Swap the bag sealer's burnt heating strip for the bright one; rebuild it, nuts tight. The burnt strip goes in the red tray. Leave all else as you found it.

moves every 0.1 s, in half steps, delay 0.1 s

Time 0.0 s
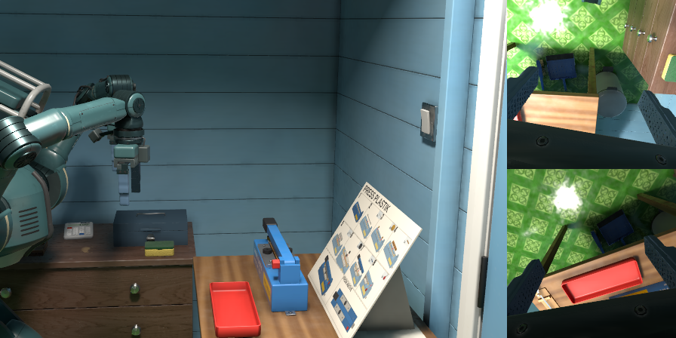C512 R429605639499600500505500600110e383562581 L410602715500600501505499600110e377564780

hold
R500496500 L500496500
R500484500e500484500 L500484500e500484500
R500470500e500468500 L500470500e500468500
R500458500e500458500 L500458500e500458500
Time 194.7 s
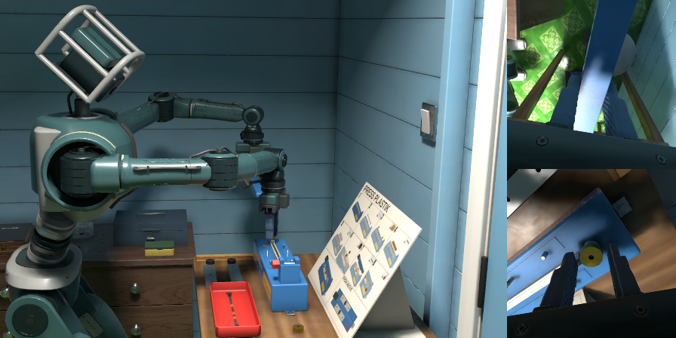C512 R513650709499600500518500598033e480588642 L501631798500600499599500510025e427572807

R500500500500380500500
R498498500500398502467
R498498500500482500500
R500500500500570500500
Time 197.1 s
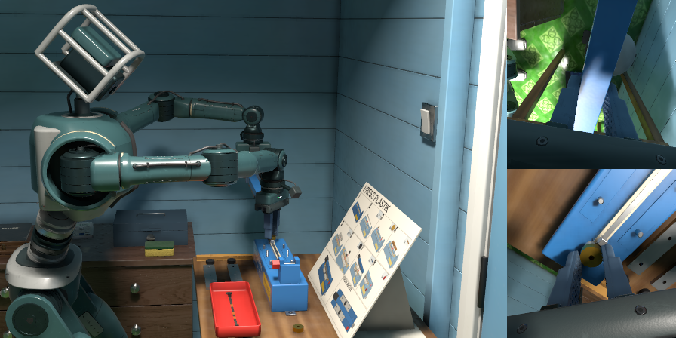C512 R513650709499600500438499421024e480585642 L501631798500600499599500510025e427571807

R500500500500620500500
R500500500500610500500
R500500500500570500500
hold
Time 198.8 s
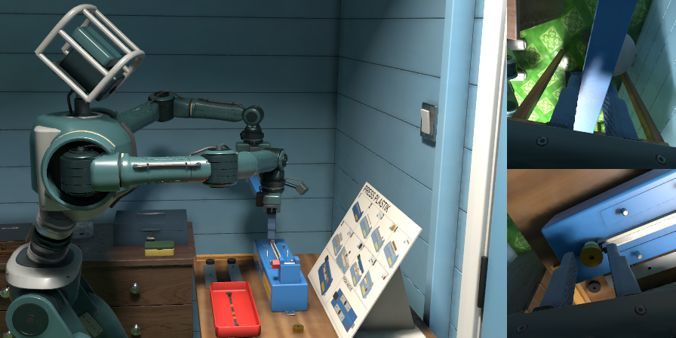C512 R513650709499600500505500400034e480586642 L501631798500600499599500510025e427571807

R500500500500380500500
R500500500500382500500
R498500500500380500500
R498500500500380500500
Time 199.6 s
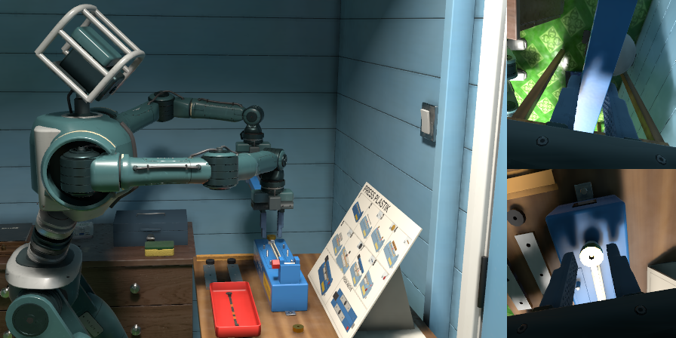C512 R513650709499600500599501516034e480587642 L501631798500600499599500510025e427571807

R500500500500382500500
R500500500500380500500
R500498500500380500500
R500498500500380500500
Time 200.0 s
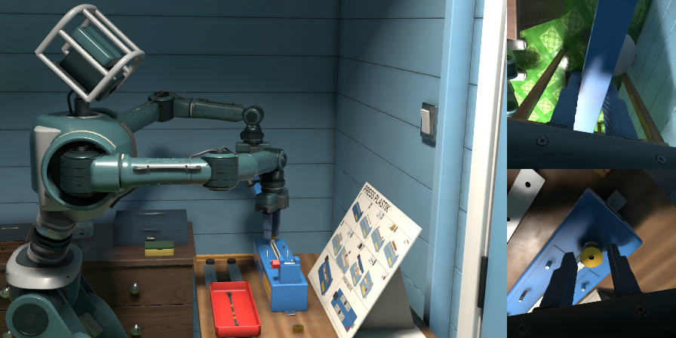C512 R513650709499600500539500592034e480588642 L501631798500600499599500510025e427571807

R500500500498382500500
R500500500498382500500
R500500500500398502466
R500500500500480500500
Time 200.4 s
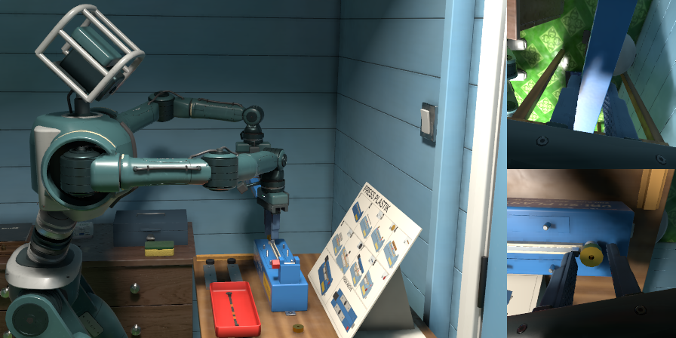C512 R513650709499600500454500589034e480588642 L501631798500600499599500510025e427571807

R500500500500568500500
R500500500500612500500
R500500500500620500500
R500500500500618500500
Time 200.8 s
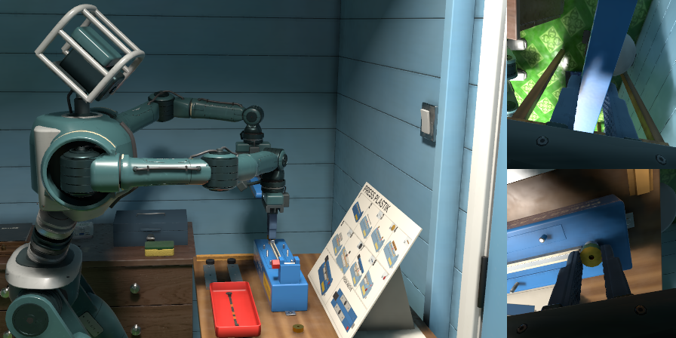C512 R513650709499600500501500600022e480588642 L501631798500600499599500510025e427571807

R500500500500618500500
R500500500500620498500
R500500500500620498500
R500500500500620500500
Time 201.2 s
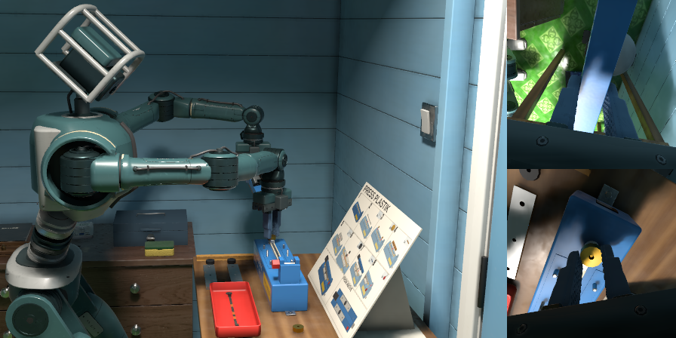C512 R513650709499600500579501562022e480588642 L501631798500600500599500510025e427571807

R500500500500620500500
R500500500500620500500
R500500500500618500500
R500500500500618498500e502490502
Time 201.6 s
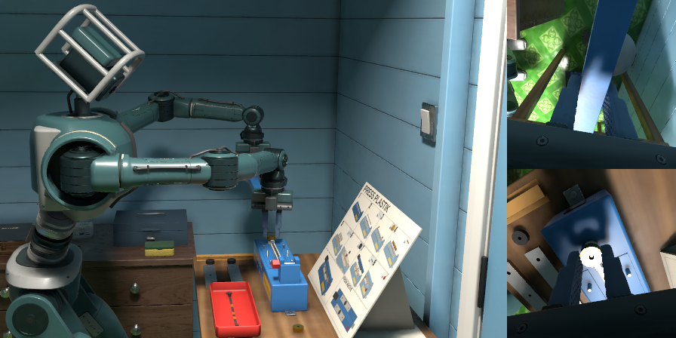C512 R513650709499600500599501488022e480588642 L501631798500600500599500510025e427571807

R500500500500620498500
R500500500500618500500
R500500500500618500500
R500500500500620500500
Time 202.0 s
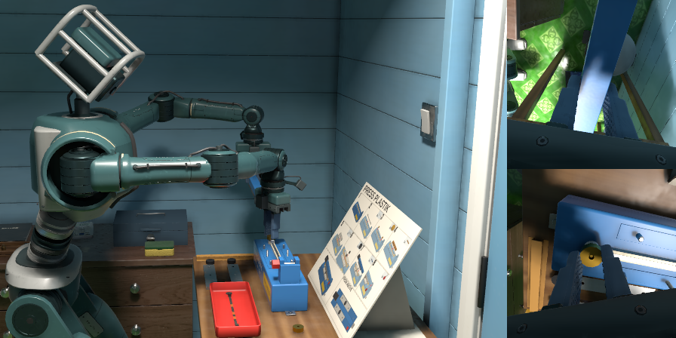C512 R513650709499600500544501410022e480586642 L501631798500600499599500510025e427571807

R500500500500620500500
R500500500500620500500
R500500500500618500500
R500500500500620500500
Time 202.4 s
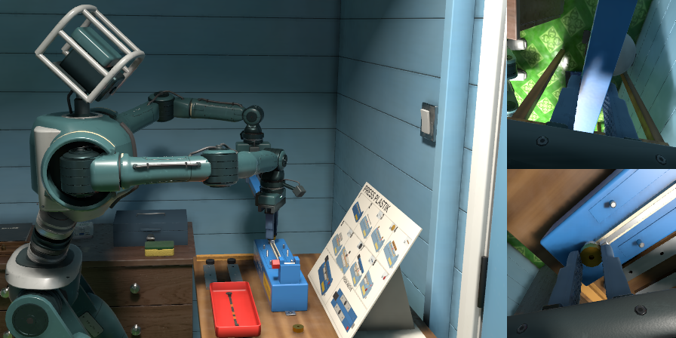C512 R513650709499600500468500405022e480586642 L501631798500600499599500510025e427571807

R500500500500620500500
R500500498498620500500
R500500498498610500500
R500500498500570500500
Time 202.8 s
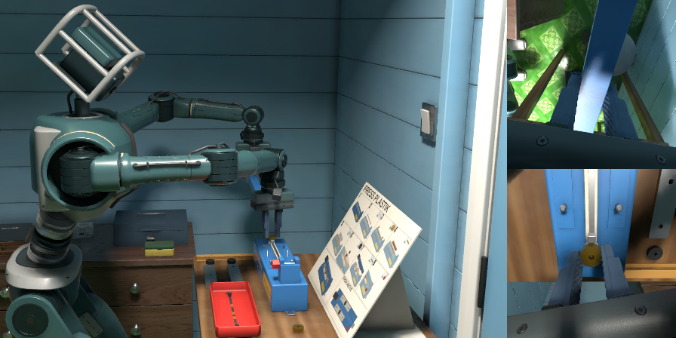C512 R513650709499600500403499476022e480585642 L501631798500600499599500510025e427571807

hold
hold
hold
R500500498500450500511
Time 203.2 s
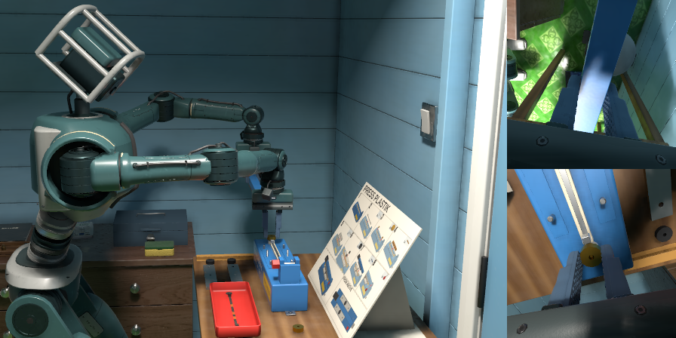C512 R513650709499600500400499497022e480585642 L501631798500600499599500510025e427571807

R500500498500400500500
R500500500500382500500
R500498502500382500500
R500498502500382500500
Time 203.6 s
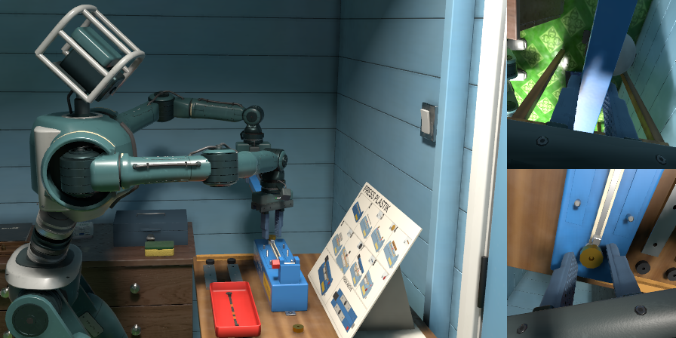C512 R513650709499600500419499442033e480586642 L501631798500600500599500510025e427571807

R500500500500380500500
R500500500500380500500
R500500500500382500500
R500500500500382500500
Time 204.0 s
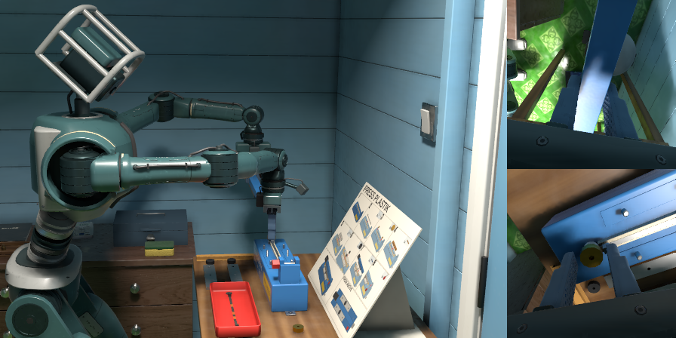C512 R513650709499600500506500400033e480586642 L501631798500600499599500510025e427571807

R498500500500382500500
R498500500500380500500
R500500498500380500500
R500500498500382500500
